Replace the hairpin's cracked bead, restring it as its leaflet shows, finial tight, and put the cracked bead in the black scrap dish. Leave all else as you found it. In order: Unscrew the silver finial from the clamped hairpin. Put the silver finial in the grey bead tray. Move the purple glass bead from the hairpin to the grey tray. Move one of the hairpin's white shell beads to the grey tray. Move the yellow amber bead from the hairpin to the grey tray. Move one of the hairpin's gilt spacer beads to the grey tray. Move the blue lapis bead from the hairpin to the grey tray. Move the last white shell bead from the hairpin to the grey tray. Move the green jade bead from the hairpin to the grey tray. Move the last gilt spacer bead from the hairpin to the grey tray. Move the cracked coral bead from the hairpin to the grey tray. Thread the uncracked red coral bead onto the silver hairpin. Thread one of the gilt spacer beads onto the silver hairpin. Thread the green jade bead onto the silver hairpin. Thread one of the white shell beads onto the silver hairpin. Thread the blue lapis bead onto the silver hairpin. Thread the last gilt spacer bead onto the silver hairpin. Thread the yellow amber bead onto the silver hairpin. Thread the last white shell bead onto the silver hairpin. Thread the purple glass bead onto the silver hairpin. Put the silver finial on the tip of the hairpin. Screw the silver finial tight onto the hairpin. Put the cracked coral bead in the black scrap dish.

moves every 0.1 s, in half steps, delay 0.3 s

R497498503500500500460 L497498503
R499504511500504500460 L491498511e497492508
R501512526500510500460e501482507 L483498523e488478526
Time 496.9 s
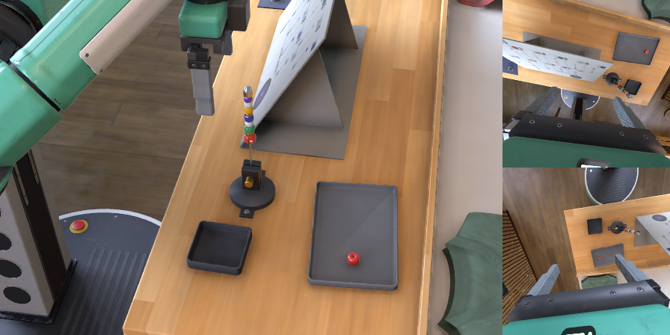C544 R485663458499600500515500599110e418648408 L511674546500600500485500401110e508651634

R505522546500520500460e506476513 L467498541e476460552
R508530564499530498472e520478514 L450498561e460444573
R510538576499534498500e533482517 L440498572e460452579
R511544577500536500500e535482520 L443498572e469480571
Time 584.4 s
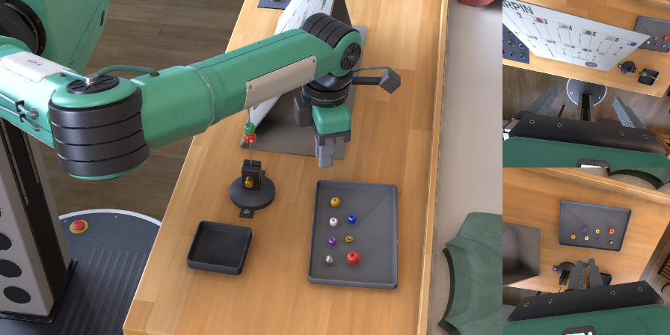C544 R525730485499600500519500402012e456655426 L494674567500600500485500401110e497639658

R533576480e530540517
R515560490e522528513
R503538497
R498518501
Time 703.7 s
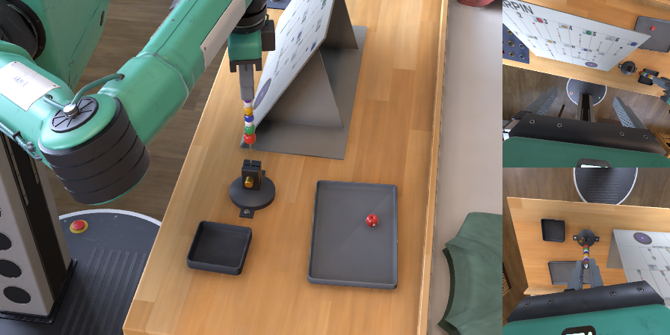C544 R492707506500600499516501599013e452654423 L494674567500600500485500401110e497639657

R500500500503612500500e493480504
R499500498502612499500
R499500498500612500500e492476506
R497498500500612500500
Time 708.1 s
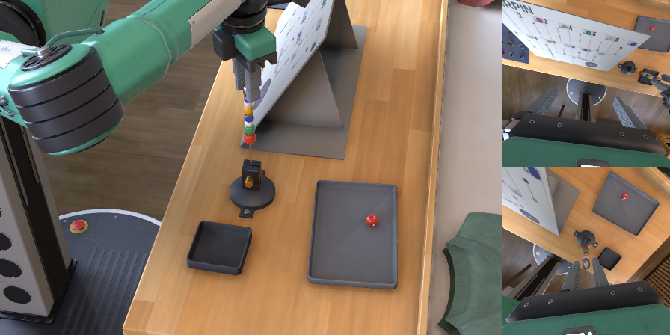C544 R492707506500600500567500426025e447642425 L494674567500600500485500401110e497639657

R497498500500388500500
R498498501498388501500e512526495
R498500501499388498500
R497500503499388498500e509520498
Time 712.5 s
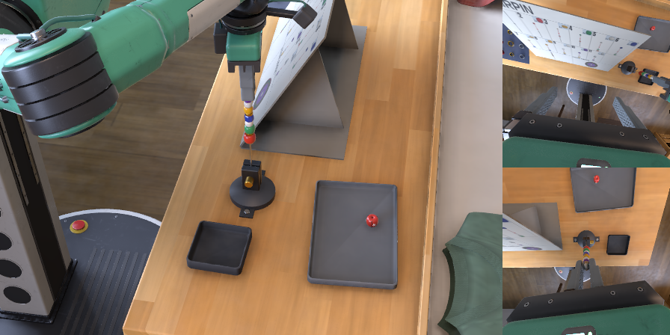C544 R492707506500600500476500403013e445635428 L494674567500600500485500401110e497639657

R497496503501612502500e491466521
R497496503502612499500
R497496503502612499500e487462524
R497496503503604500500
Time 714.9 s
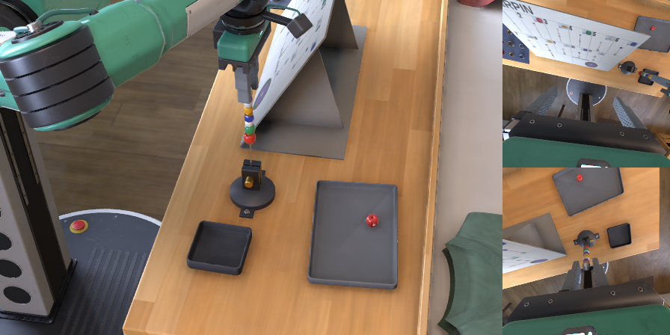C544 R492707506500600500490500400025e445636427 L494674567500600500485500401110e497639657

R496498501500390500500e511528491
R498500501498388501500
R498498501497388500500e513524497
R498498501500388500500
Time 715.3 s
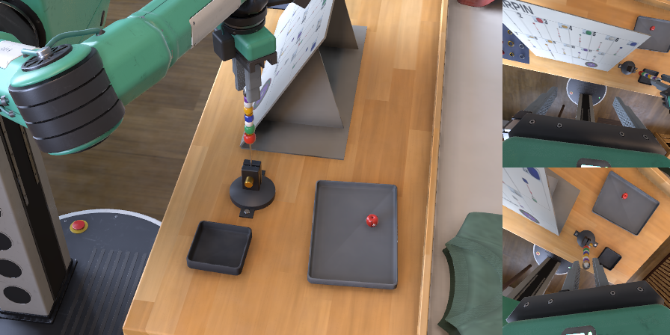C544 R492707506500600500567500425025e447642425 L494674567500600500485500401110e497639657

R498498501500388500500e509524495
R497500500500388500500
R497498500499388498500
R498500501499388498500e510524497
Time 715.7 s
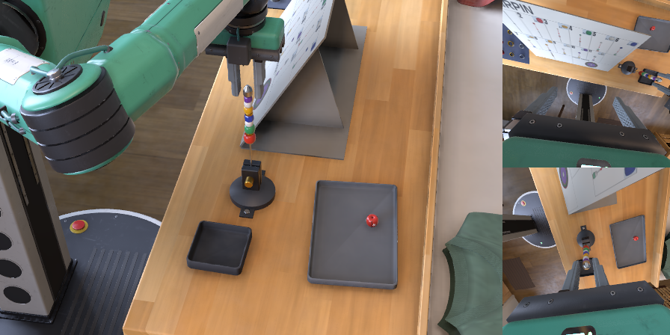C544 R492707506500600500600500499025e449648424 L494674567500600500485500401110e497639657

R498500501498388501500
R497498503498388501500e510518499
R497498503498388501500
R498498501499388498500
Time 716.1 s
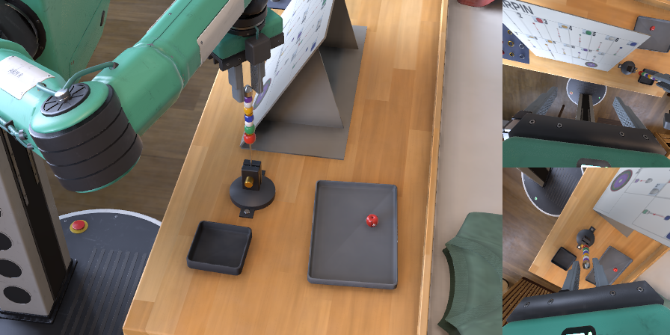C544 R492707506500600500568500574025e451653423 L494674567500600500485500401110e497639657

R498500501499390498500e507518499
R497500500500388500500
R497498503498388501500
R498498501497388500500e510522499
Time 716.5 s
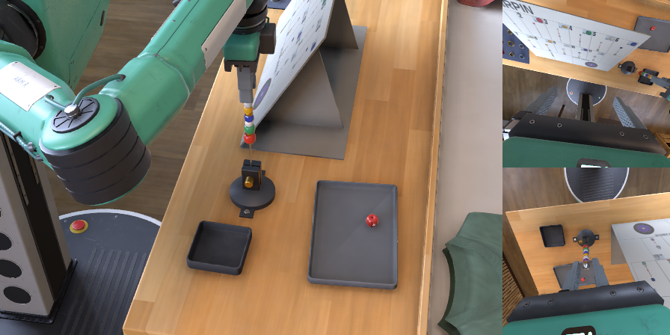C544 R492707506500600500491500600025e452657422 L494674567500600500485500401110e497639658

R498498501499414498500
R497498500500458500500
hold
hold
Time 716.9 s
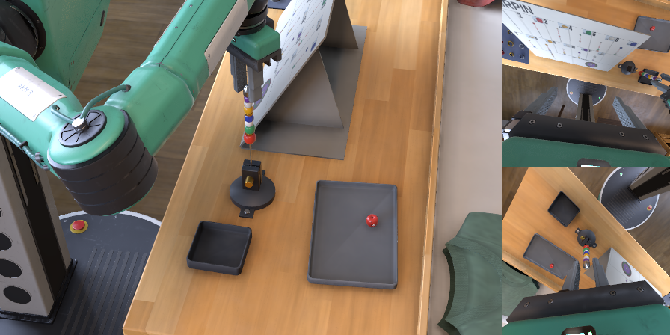C544 R492707506500600500425500566025e454661422 L494674567500600500485500401110e497639657

R498498501500500500475
hold
hold
hold
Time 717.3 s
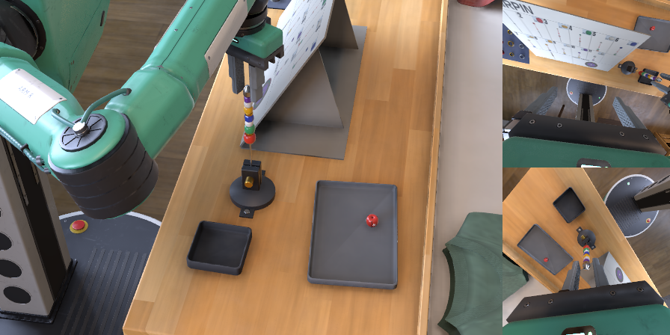C544 R492707506500600500421500562021e454662422 L494674567500600500485500401110e497639657

R498498501500526500500
R498498501500570500500e497484503
R498498501500600500500
R498498501500610500500e495478504
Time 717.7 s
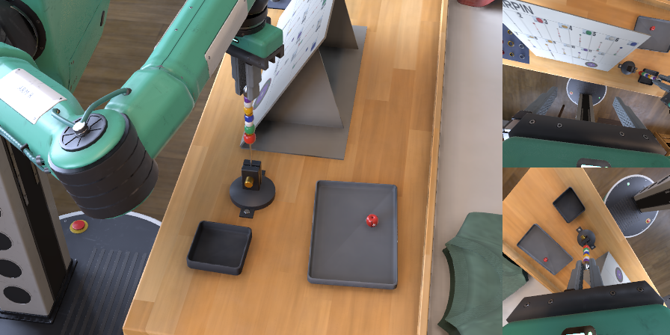C544 R492707506500600500426500567013e454661422 L494674567500600500485500401110e497639657

R498498501500612500500
R498498501502612499500
R498498501502612499500e493482501
R500498500500612500500
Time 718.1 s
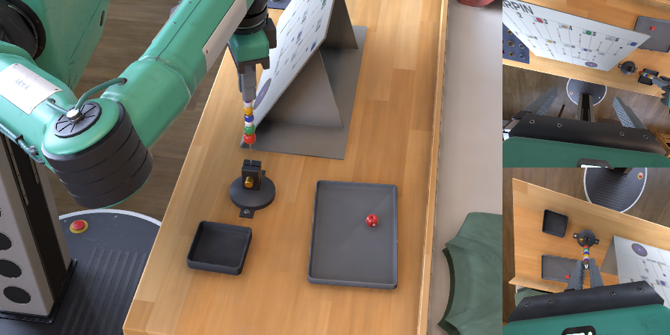C544 R492707506500600500494500600013e452657422 L494674567500600500485500401110e497639657

R500498500500612500500e494476505
R500498500502612499500
R500498500502612499500e491474505
R499498498500612500500
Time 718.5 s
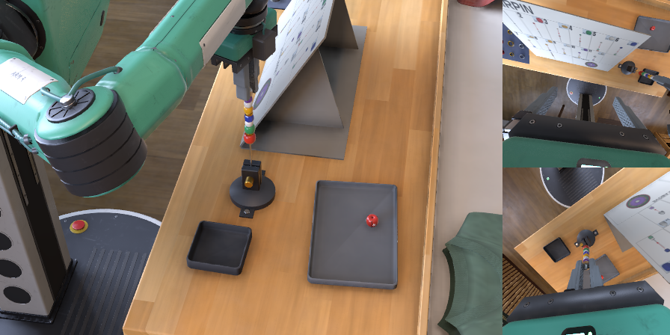C544 R492707506500600500570500571013e451652423 L494674567500600500485500401110e497639657

R497498500500612500500
R497498500500614500500e494478505
R497498500502612499500
R497498500502612499500e491474508
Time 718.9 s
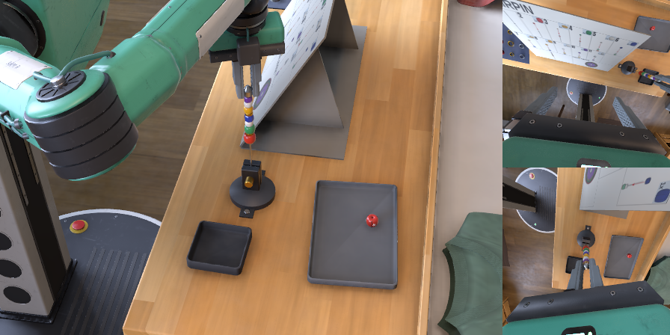C544 R492707506500600500600500496013e449648424 L494674567500600500485500401110e497639657

R497498500500612500500
R497498500500612500500
R497498500500612500500e493474511
R497498500500612500500
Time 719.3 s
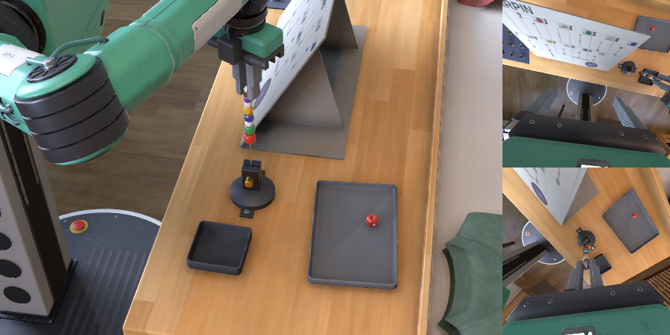C544 R492707506500600500564500423013e447642425 L494674567500600500485500401110e497639658

R496498501500612500500e492468515
R496498501501612502500
R497498503503612500500e490468516
R497498503502612499500
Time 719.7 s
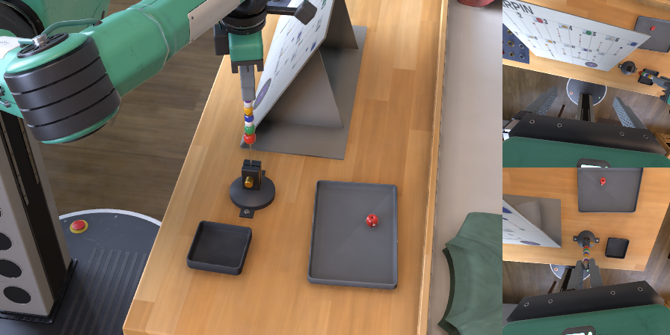C544 R492707506500600500486500401013e445636427 L494674567500600500485500401110e497639657

R497498503500612500500
R497498503501612502500e491468521
R497498503503610500500
R497498503502612499500
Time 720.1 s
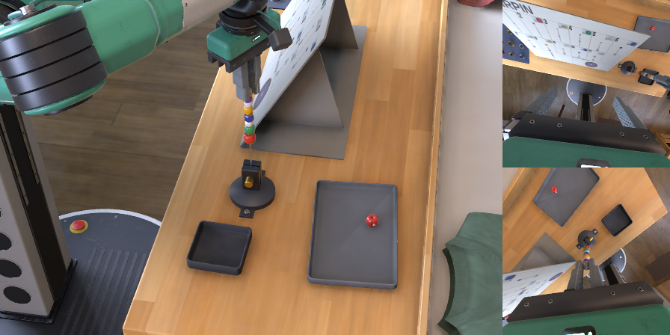C544 R492707506500600500417500444013e443629430 L494674567500600500485500401110e497639657

R497498503500588500500
R498498504500542500500
hold
hold
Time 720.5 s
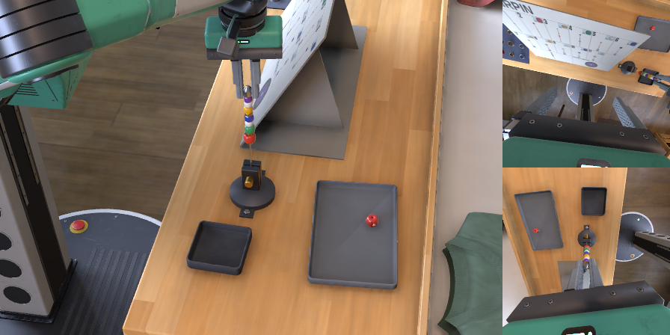C544 R492708506500600500401500517013e440622435 L494674567500600500485500401110e497639657

R498498504500500500500
hold
hold
R498498504500498500512
hold
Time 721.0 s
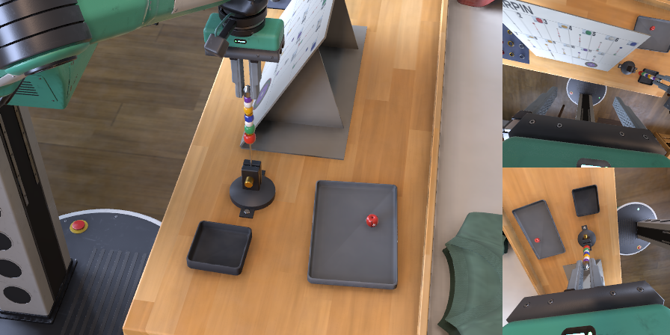C544 R492708506500600500402500522013e440622435 L494674567500600500485500401110e497639657

hold
hold
R499498498500476500500e505506496
R499498498500432500500
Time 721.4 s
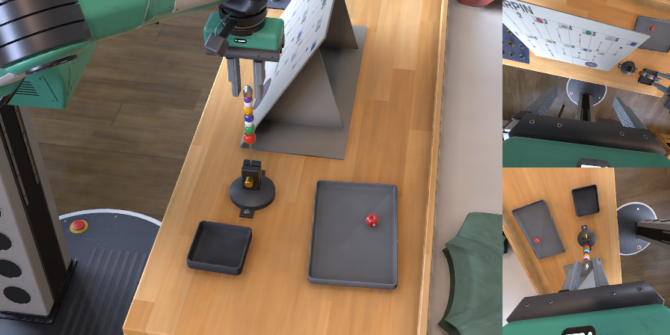C544 R492707506500600499402500522025e440622435 L494674567500600500485500401110e497639657

R497498500500400500500
R497500500500390500500e516538479
R497500500499390498500
R498498501499390498500
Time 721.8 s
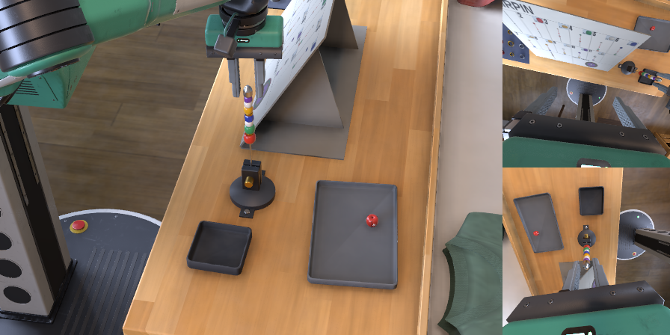C544 R492707506500600500401500489025e441626432 L494674567500600500485500401110e497639658

R497498503500390500500e515534487
R498498501500390500500
R498498501499390498500
R497500500499390498500e513528491
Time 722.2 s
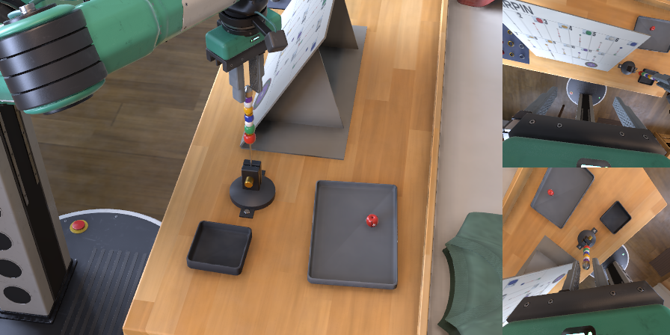C544 R492707506500600500440500420025e444633428 L494674567500600500485500401110e497639657

R497500500497390500500
R498498501498390501500
R498498501500390500500e512530492
R498500501500390500500
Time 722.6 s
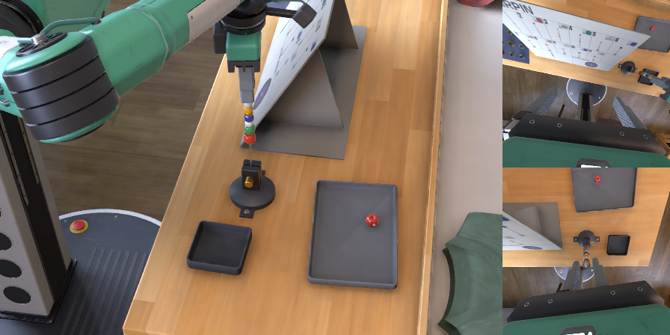C544 R492707506500600500518500402025e446639426 L494674567500600500485500401110e497639657

R496500501499390498500e510524497
R497498500499390498500
R498498501500390500500
R498498501498390501500e512526495
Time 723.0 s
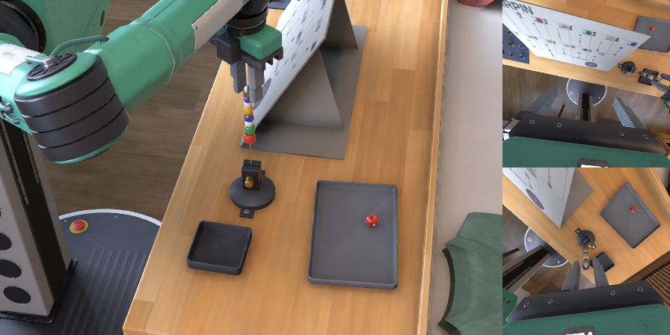C544 R492707506500600500584500446025e448645424 L494674567500600500485500401110e497639658

R498498501498388501500
R498498501500388500500e509520498
R498500501500390500500
R496498501499390498500
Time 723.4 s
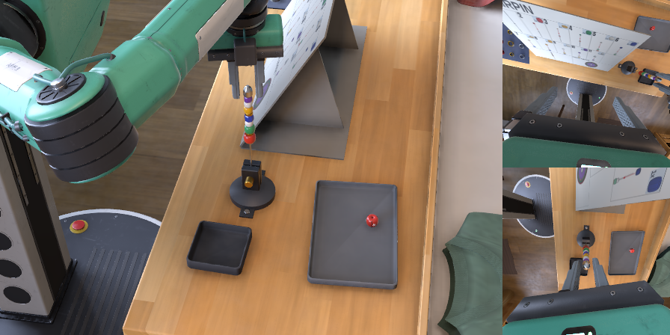C544 R492707506500600500597500525025e450651423 L494674567500600500485500401110e497639657

R496500501499390498500e507518499
R498500501500390500500
R498498501498390501500
R498498501497390500500e511520501
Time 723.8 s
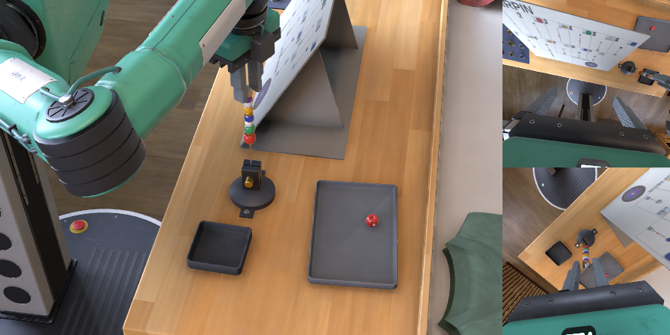C544 R492707506500600500547500588025e451655422 L494674567500600500485500401110e497639657

R498498501499390498500
R498498501500390500500e507520499
R497500500498414501500
R498500501499458498500
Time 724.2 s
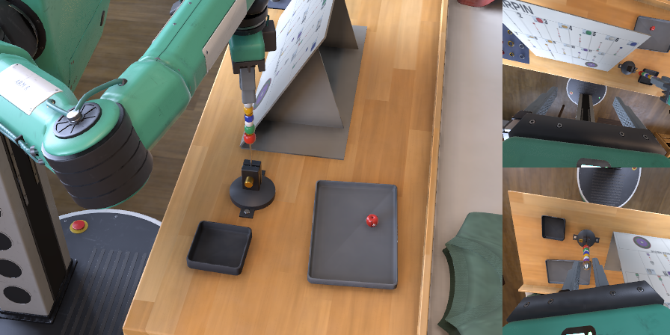C544 R492707506500600500468500595025e453659422 L494674567500600500485500401110e497639657

R497498503499488498500
hold
R498498501500500500476
hold
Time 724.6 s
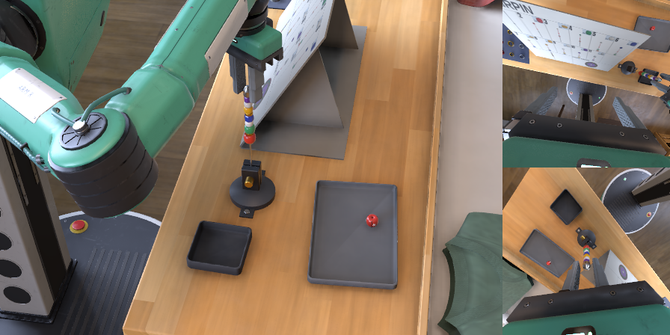C544 R492708506500600500427500568025e454661422 L494674567500600500485500401110e497639657

hold
hold
R497498500500524500500
R497498500500566500500e497486503
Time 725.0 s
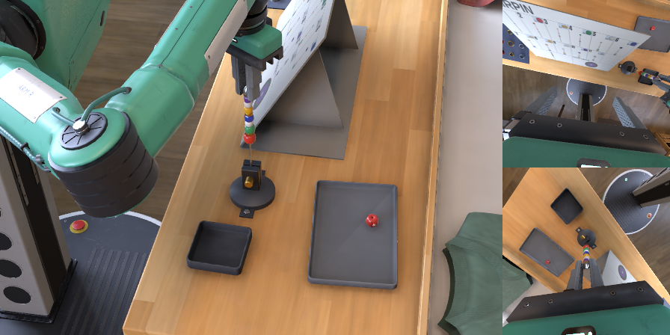C544 R492707506500600500426500568013e454661422 L494674567500600500485500401110e497639657

R497498500500596500500
R498498501500604500500
R498498501500604500500e497482503
R498498501502606499500
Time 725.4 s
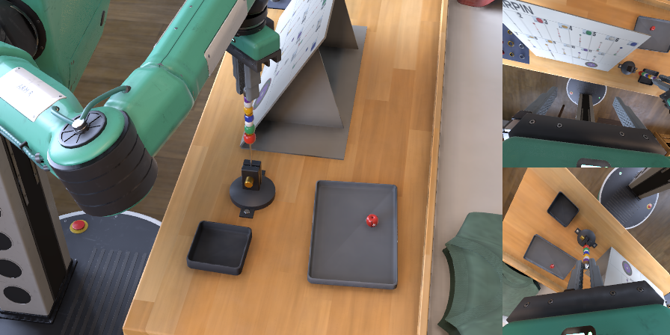C544 R492707506500600500451500587013e453659422 L494674567500600500485500401110e497639657

R498498501502606499500e493480501
R497498500502606499500
R497498500502606499500e493480504
R498498501503606500500
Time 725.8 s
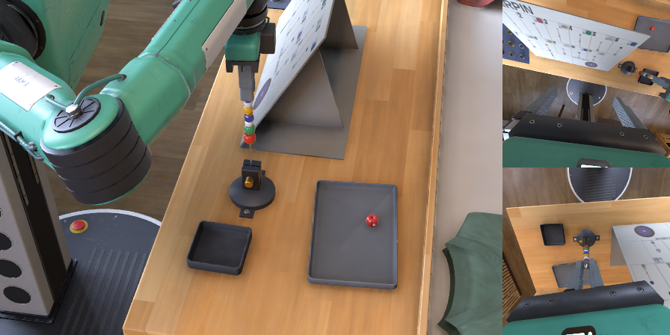C544 R492707506500600500527500596013e452655422 L494674567500600500485500401110e497639657

R498498501503604500500e494480505
R498498501500604500500
R498498501500606500500
R498498501502606499500e493480504
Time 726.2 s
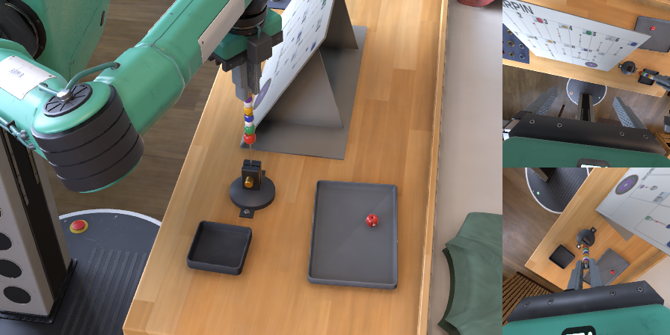C544 R492707506500600500587500549013e450651423 L494674567500600500485500401110e497639657

R498498501502606499500
R498498501500606500500e494474508
R498498501500606500500
R498498501500606500500
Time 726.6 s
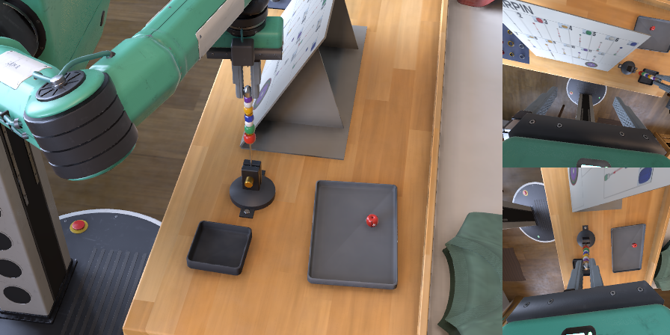C544 R492708506500600500596500474013e449646424 L494674567500600500485500401110e497639657

R498498501500604500500e492474509
R498498501502604499500
R498498501500606500500
R498498501500606500500e495472512
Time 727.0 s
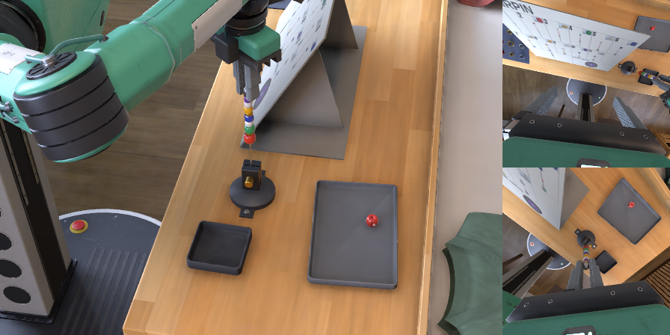C544 R492708506500600500549500413013e447641426 L494674567500600500485500401110e497639657

R498498501500606500500
R498498501502606499500e490468513
R498498501502606499500
R497498503500604500500
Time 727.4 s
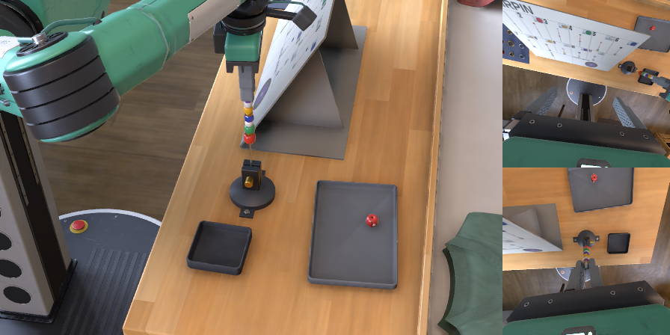C544 R492708506500600500474500404013e445635428 L494674567500600500485500401110e497639657

R497498503501604502500e491468521
R498496501500606500500
R498496501500584500500
R498496501502542499500
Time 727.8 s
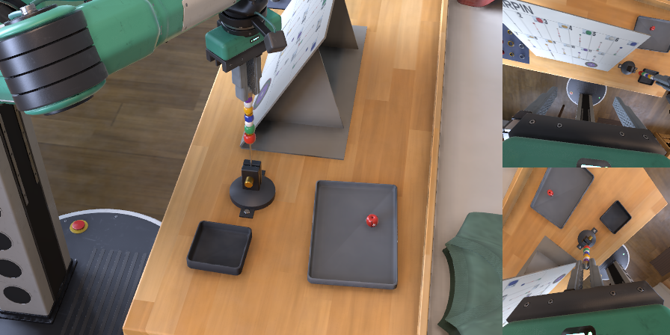C544 R492708506500600500414500449013e442628431 L494674567500600500485500401110e497639658

hold
hold
R498496501500524500500
R498496501500546500518
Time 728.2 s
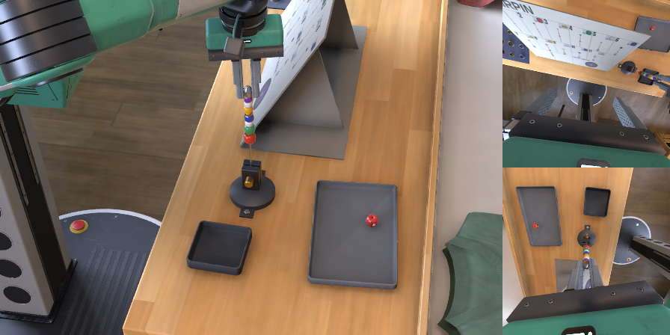C544 R492708506500600500400500495013e441625433 L494674567500600500485500401110e497639657

R498496501500536500500
hold
R497500500
hold
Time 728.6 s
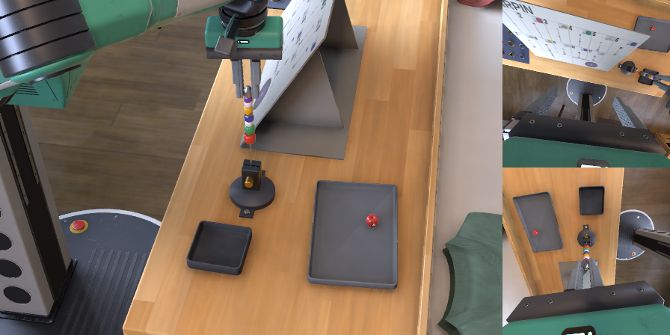C544 R492707506500600500401500515030e440623434 L494674567500600500485500401110e497639657

hold
hold
hold
R498488501
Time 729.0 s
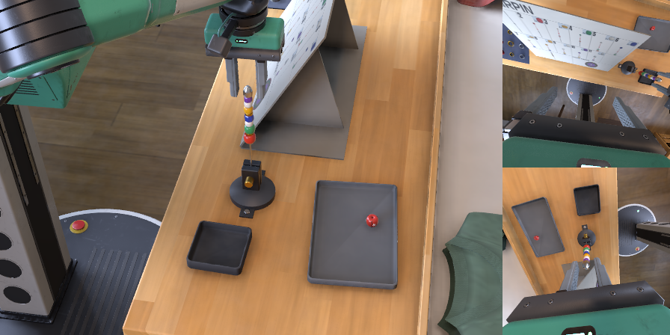C544 R492708506500600500402500518031e440623434 L494674567500600500485500401110e497639657

R498476501
R497464500
R500458500500500500503
R518460493
R540470485
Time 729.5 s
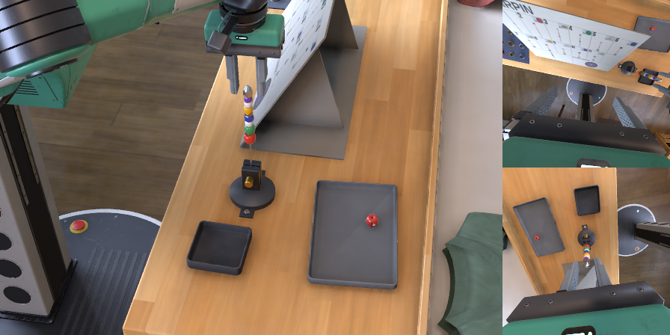C544 R492704506500600500402500518031e439622434 L494674567500600500485500401110e497639657

R561500476e525508510
R577530471
R577554471
R569568473499500498500
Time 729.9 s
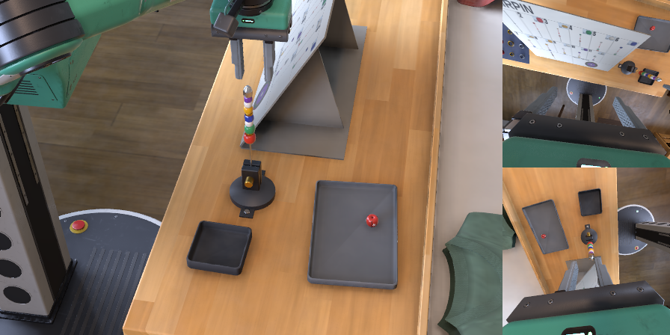C544 R498697504500600500402500518034e440622435 L494674567500600500485500401110e497639657

R561576476
R559578476
R559580476e552558503
R560578478e551568498
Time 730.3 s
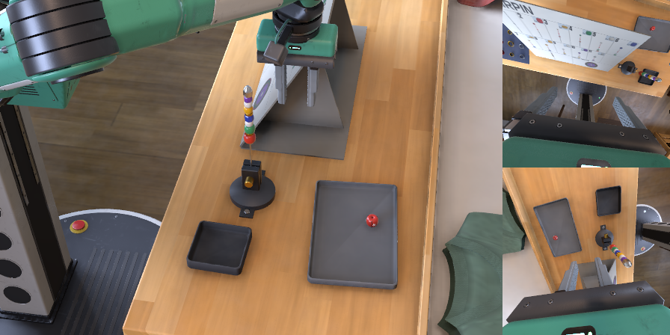C544 R514710498499600500402499518034e450629437 L494674567500600500485500401110e497639657

R559580476e551566504
R559580476
R556578479e545568509
R553578481e542578506
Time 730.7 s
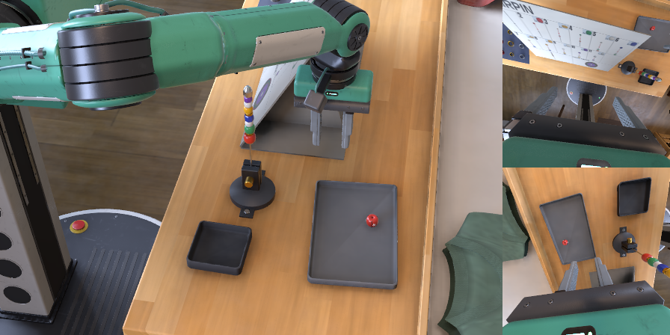C544 R528727493499600500402499517034e461642437 L494674567500600500485500401110e497639657

R540576485e535568507
R523570490
R510552497
R502534499
